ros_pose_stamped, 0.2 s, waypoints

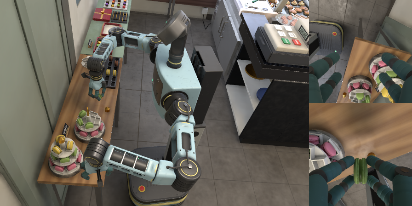R 401 -135 149, -1 -1 -100, -55 -83 1, 17, tips 19 -16 131, 19 17 131, -19 17 131, -19 -17 132. L 411 373 241, 2 -20 -98, 99 11 0, 63, tips 19 40 131, 19 -40 131, -19 -40 131, -19 40 131. Base. Camera 378 896 1203, -19 -66 -73, -98 16 11
right_pose: {position: {x: 0.4014, y: -0.1347, z: 0.1493}, orientation: {x: 0.958, y: -0.287, z: -0.003, w: 0.006}}
right_gripper: {position: 0.0168}
right_thumb: {thumb_x: 0.0185, thumb_y: -0.0165, thumb_z: 0.1308}
right_index: {index_x: 0.0186, index_y: 0.0166, index_z: 0.1309}
right_middle: {middle_x: -0.0186, middle_y: 0.0168, middle_z: 0.1313}
right_ring: {ring_x: -0.0186, ring_y: -0.0166, ring_z: 0.1316}
left_pose: {position: {x: 0.4113, y: 0.3732, z: 0.2411}, orientation: {x: 0.662, y: 0.742, z: -0.068, w: 0.077}}
left_gripper: {position: 0.0634}
left_thumb: {thumb_x: 0.0185, thumb_y: 0.0398, thumb_z: 0.1310}
left_index: {index_x: 0.0186, index_y: -0.0398, index_z: 0.1315}
left_middle: {middle_x: -0.0186, middle_y: -0.0398, middle_z: 0.1315}
left_ring: {ring_x: -0.0186, ring_y: 0.0396, ring_z: 0.1313}
base: {forward: 0.0000, left: 0.0000, turn_left: 0.000}

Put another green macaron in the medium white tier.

right_pose: {position: {x: 0.4308, y: -0.0451, z: 0.1457}, orientation: {x: 0.968, y: -0.252, z: 0.001, w: 0.002}}
right_gripper: {position: 0.0019}
right_thumb: {thumb_x: 0.0184, thumb_y: -0.0138, thumb_z: 0.1303}
right_index: {index_x: 0.0186, index_y: 0.0130, index_z: 0.1299}
right_middle: {middle_x: -0.0186, middle_y: 0.0115, middle_z: 0.1298}
right_ring: {ring_x: -0.0186, ring_y: -0.0111, ring_z: 0.1300}
left_pose: {position: {x: 0.4113, y: 0.3733, z: 0.2410}, orientation: {x: 0.665, y: 0.740, z: -0.069, w: 0.077}}
left_thumb: {thumb_x: 0.0185, thumb_y: 0.0397, thumb_z: 0.1314}
left_index: {index_x: 0.0186, index_y: -0.0402, index_z: 0.1315}
left_middle: {middle_x: -0.0186, middle_y: -0.0402, middle_z: 0.1315}
left_ring: {ring_x: -0.0186, ring_y: 0.0400, ring_z: 0.1314}
base: {forward: 0.0003, left: 0.0002, turn_left: 0.000}
